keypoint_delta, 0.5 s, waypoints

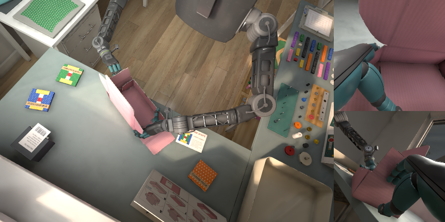R -130 977 541, 38 56 -73, 27 -83 -49, 54, tips 15 12 124, 21 80 125, 4 83 125, -12 83 122. L 18 988 312, -38 67 64, 69 -26 67, 96, tips 18 37 105, 21 -129 107, 4 -130 108, -13 -131 104. Base. Camera 1814, 12 93 34, 99 -13 0

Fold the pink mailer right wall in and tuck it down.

R492469472504504508511497505t500500500i500504501m500499500r500500500 L506515507499504498498499498t482489506i497508505m500500500r500500500 B500500500
